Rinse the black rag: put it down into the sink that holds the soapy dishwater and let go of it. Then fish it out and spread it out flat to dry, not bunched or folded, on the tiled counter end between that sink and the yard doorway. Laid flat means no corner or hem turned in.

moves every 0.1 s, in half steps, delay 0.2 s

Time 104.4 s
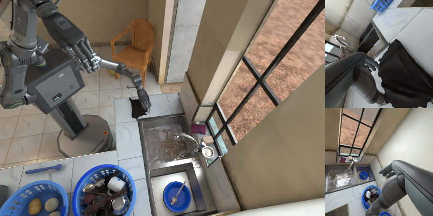C554 R433611383500600500584500446114t518487647i525624648m505625649r485625645l467623622e357622398 L484819487525597506469502595090t518498648i525390649m505390649r485390644l467388628e416790573

hold
hold
hold
hold
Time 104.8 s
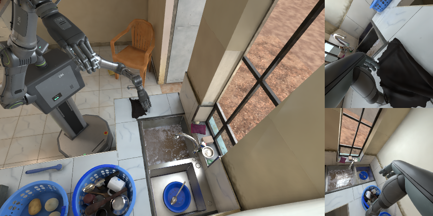C554 R433611383500600500584500446114t518487647i525624648m505625649r485625645l467623622e357622398 L485820487525597506469502595090t518498648i525390649m505390649r485390644l467388628e415791572

L498504500
L498508500
L498514500
L498514500
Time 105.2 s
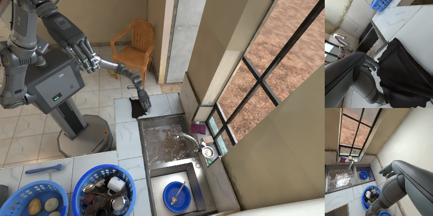C554 R433611383500600500584500446114t518487647i525624648m505625649r485625645l467623622e357622398 L485821487525597506469502595090t518498648i525390649m505390649r485390644l467388628e415791572

L498514500
Lt502499500
L500514502
Li502499500
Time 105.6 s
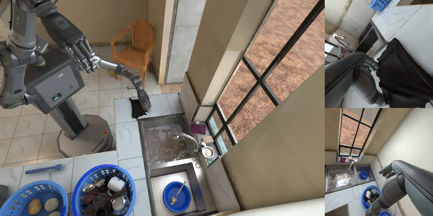C554 R432611383500600500584500446114t518487647i525624648m505625649r485625645l467623622e357622398 L484821487526597506469502595091t516499648i524391649m505390649r485390644l467388628e415792571

L500514504t504498501
hold
Li503499500
L508514506t505501501i503495500m500497500r500497500l500497499
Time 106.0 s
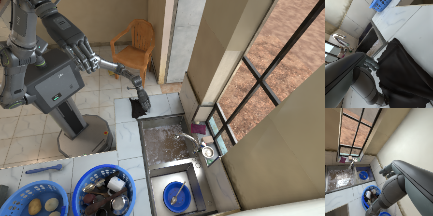C554 R433611383500600500584500446114t518487647i525624648m505625649r485625645l467623622e357622398 L484821487525597506469502595091t516499648i524391649m505390649r485390644l467388628e415792571

L526512508t505505501i503491500m500493500r500494500l500495498
L546512514t504506500i502489499m500494500r500494500
L566512518t502506500i500495500
L576512522t499503499i498501500
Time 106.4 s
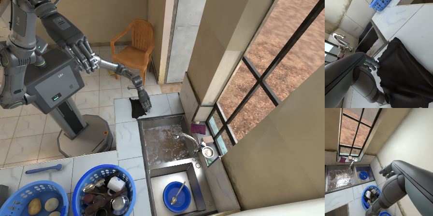C554 R432611383500600500584500446114t518487647i525624648m505625649r485625645l467623622e357622398 L486821487525597507469501595099t521502649i527384649m505386649r485385644l467385626e416792571

R498500502 L580510522t497500500
L580510522t496495501i498504501m500501500r500503500l500502501
L582510520t495489502i499505501m500503500r500506500l500504502
R496500498 L582510520t496486502i499506501
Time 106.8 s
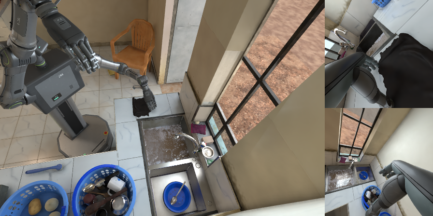C554 R433611384500600500584500446114t518487647i525624648m505625649r485625645l467623622e357622399 L498821490524597506469501595109t522510647i526382649m505384649r485383644l467383626e421789569

L582512520t497488502
L582512522t498491501l500501501
L582512522t498497500i500501500r500501500l500502501
L582514522t497500500i500499500m500499500
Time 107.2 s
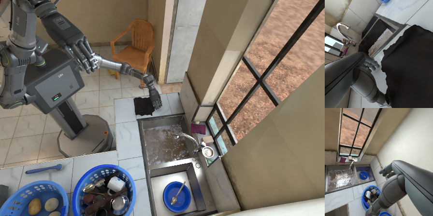C554 R432611383500600500584500446114t518487647i525624648m505625649r485625645l467623622e357622398 L511821492524597507469501595100t520504648i525386650m505387649r485389644l467387628e428785566

L582512520r500502500
L582512520m501500500
L580512522
L580512522
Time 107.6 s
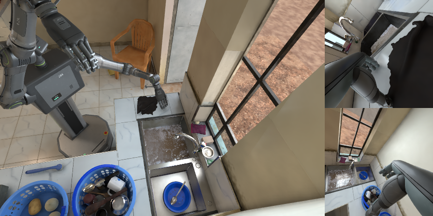C554 R433611383500600500584500446114t518487647i525624648m505625649r485625645l467623622e357622399 L525821495524597506469501595104t521507648i525383649m505386649r485391644l467389628e435782561

L580512522i500502500m499500500
L574512518
L564512516
L546514512
